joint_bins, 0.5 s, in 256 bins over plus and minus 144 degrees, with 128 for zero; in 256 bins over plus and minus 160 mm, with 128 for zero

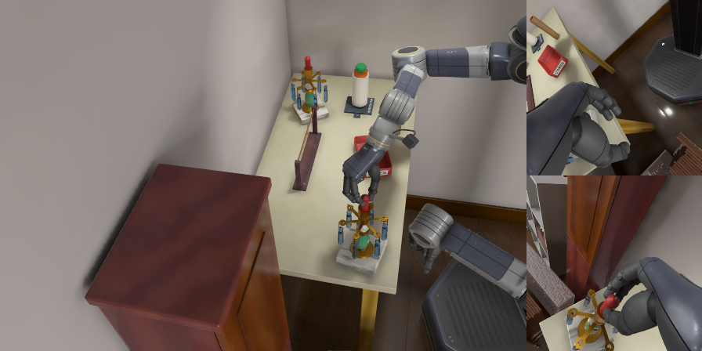R joints 22 77 -74 91 59 -69 54, 536 39 245, -9 28 -96, 95 30 0, 11, tips 14 33 124, 24 58 125, 6 60 125, -10 43 56, -22 42 51. L joints 52 70 -84 98 93 -89 -67, 404 169 142, 8 19 -98, 37 91 21, 40, tips 15 -19 124, 23 -74 125, 6 -74 125, -10 -40 66, -21 -39 60. Torso joints 584. Base. Camera 725 829 1215, 5 -68 -73, -99 5 -11

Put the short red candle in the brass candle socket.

128 128 128 128 128 128 128 44 126 107 135 130 140 131 129 139 131 128 128 128 128 128 128 128 128 128 128 128 128 128 108 128 128 128 128 128 128 128 128 128 128 128 128 128 128 128 128 128 128 128
